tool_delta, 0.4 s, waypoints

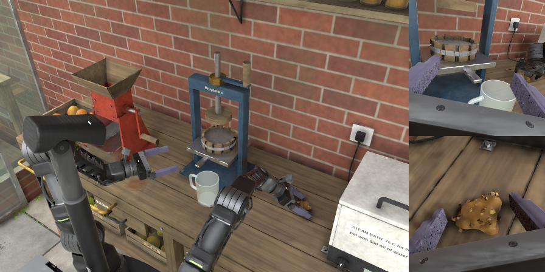R 370 1159 1103, 76 65 2, 3 0 -100, 98. L -174 955 1185, 91 7 42, 41 10 -91, 110. Camera 2038, -2 58 81, 100 4 0

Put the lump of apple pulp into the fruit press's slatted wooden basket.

R500500500500500500498 L500500500500500500500
